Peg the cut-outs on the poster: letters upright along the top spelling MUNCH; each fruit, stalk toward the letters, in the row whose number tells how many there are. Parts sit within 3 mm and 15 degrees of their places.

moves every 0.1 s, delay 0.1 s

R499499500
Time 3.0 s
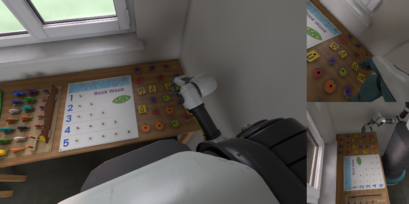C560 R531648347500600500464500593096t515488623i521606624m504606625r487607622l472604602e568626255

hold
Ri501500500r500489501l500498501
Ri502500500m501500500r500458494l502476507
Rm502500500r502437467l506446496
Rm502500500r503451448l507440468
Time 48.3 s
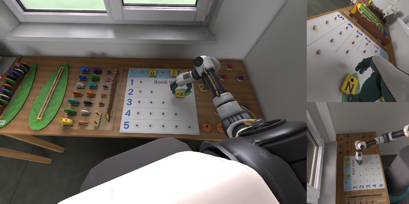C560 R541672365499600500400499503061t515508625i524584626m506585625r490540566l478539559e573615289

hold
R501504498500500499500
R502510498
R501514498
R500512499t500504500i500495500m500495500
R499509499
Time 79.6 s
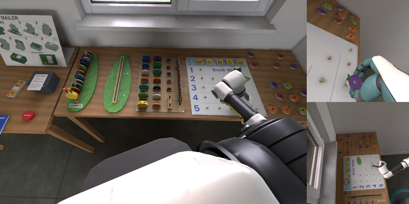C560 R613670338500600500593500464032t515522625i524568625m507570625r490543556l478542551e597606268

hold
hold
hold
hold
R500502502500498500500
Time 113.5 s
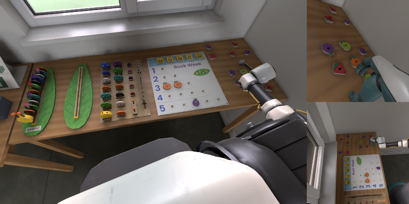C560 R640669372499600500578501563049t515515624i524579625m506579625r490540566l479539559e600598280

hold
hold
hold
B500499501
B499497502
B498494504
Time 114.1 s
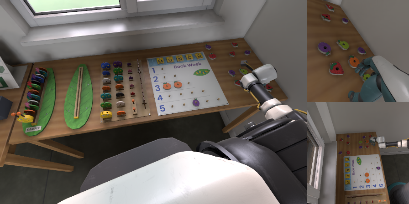C560 R641669372500600500578500563049t515515624i524579625m506579625r490540566l479539559e600598281

B497491507
B497487509
B496484511
B495481513
B494479516
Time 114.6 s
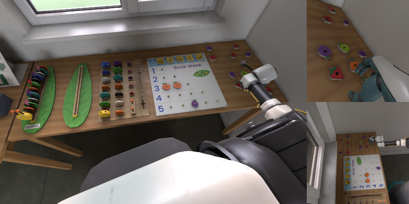C560 R641669372499600500578501563049t515515624i524579625m506579625r490540566l479539559e601598282

B493476518
B492473519
B492471521
B492468523
B491466524
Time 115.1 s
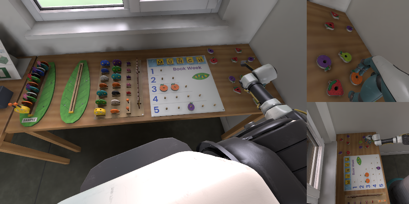C560 R641669372499600500578501563049t515515624i524579625m506579625r490540566l479539559e601598282

B490464525
B490462527
B490461528
B490460529
B489459530
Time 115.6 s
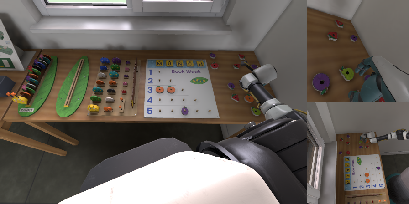C560 R641669372499600500578501563049t515515624i524579625m506579625r490540566l479539559e601598282

B489457531
B489457531
B489457531
B489457530
B489457530
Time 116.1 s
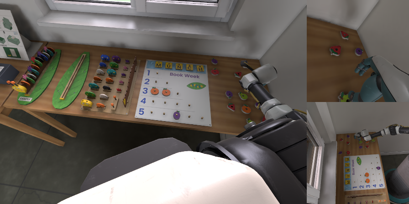C560 R641669372499600500578501563049t515515624i524579625m506579625r490540566l479539559e601598282

B489458530
B489458531
B489459530
B489461528
B490462527
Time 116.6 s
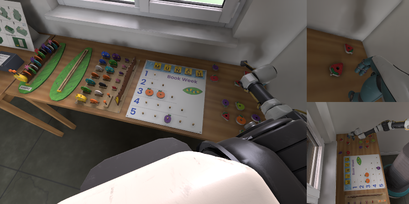C560 R641669372499600500578501563049t515515624i524579625m506579625r490540566l479539559e601598282

B491463526
B491465525
B491467524
B492469522
B492472520
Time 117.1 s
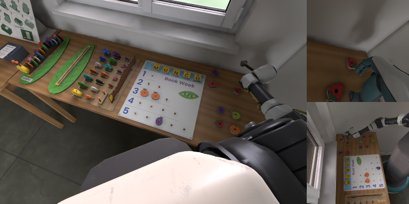C560 R641670372499600500578501563049t515515624i524579625m506579625r490540566l479539559e601598282

B493475518
B494477517
B495480515
B495483512
B496486510
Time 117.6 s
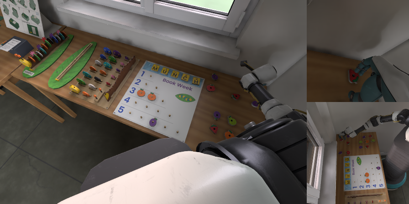C560 R640669372499600500578501563049t515515624i524579625m506579625r490540566l479539559e600598281

B497489508
B498493505
B499496503
hold
hold
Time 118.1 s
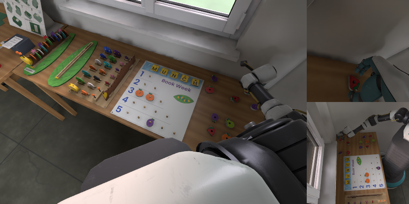C560 R640669372499600500578501563049t515515624i524579625m506579625r490540566l479539559e600598281

hold
R504504497
R509510495500501499500
R511513495
R510511496
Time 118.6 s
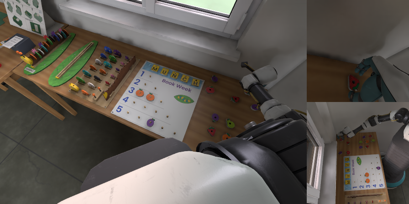C560 R643672371500600500578500562049t515515624i524579625m506579625r490540566l479539559e598600282

R506510497
R501509498
R499508499
R499508499t500505500i500495500m500495500
R498506499
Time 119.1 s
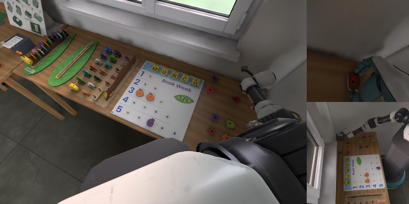C560 R646678370500600500579500562048t515515624i524578625m506579625r490540566l479539559e593602286

R498504499i500495500m500495500
Rt500504500i500495500m500495500
Ri500495500m500495500
Rt500499500i500495500m500498500
Rt500502500i500499500
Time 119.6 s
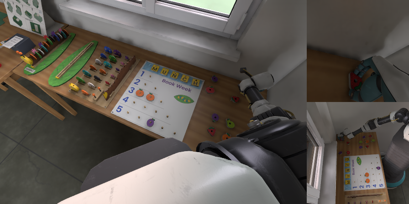C560 R646680371501600500578500562037t515519624i524571626m506571626r490540566l479539559e592603287

Rt500509499i500497499m500496499r500500498l500500499
Rt501516498i499494499m500494498r500500497l501500497
Rt501517497m500493498r500500497
R499496498t501518497i499493499m500492498r500500497l501501497
R500488499500501501500t501517496i499492498r500500497
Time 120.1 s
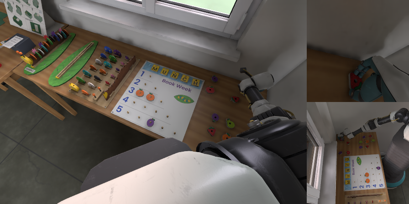C560 R646680371500600500578500562035t515521624i523571626m507571625r490540562l479539556e593603287

R494481499500498501500m499491497r500500497l500500498
R482479499500493500500r500500497l500500498
R466481497500487500500
R453482496500481500500r500501497l500501498
R443486493500476500500
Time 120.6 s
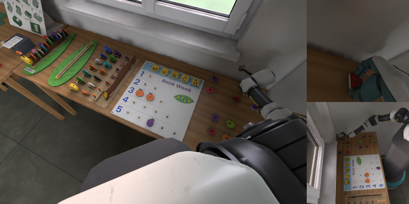C560 R635672370500600500568500573035t515521624i523570625m506571625r490541558l479540553e602597276

R436494492500472501500
R433501492500470501500r499501499l500501499
R432504492500469501500
R432504491500468500500
R432502490500467500500r500501499
